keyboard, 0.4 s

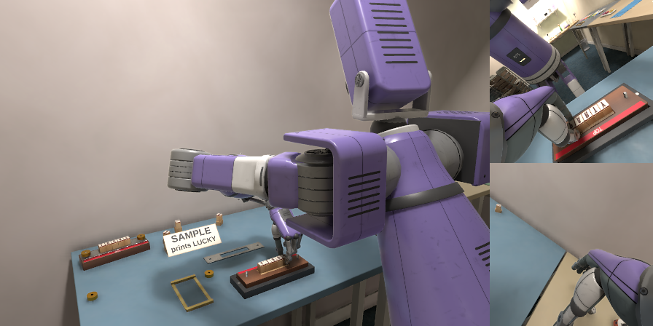R 421 377 1154, 0 100 0, -48 0 88, 96, tips 15 -12 123, 21 106 124, 4 106 125, -13 107 122. L 103 509 840, 0 100 0, -50 0 87, 5, tips 15 -33 124, 16 -61 125, 7 -45 63, -10 -42 56. Base. Camera 561, 0 27 96, 100 1 0

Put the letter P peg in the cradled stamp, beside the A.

L> r5 z5 thumb 0 8 1 index 0 -8 1
